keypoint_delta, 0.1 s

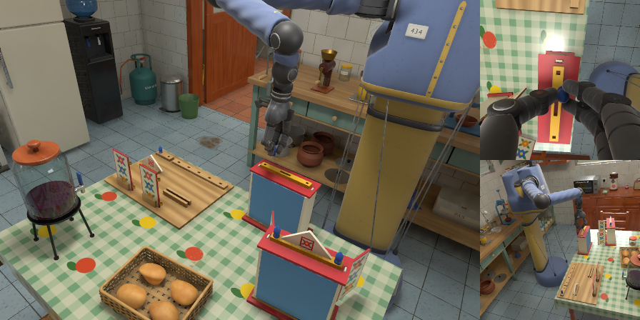R 144 565 949, -2 100 0, 59 1 81, 4, tips 0 -14 177, 15 13 178, -15 14 178. Base. Camera 880, 3 55 84, 100 -6 0

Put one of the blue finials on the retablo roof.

R545494460505499504499499496t500506498i500495498m500492497 B500500500
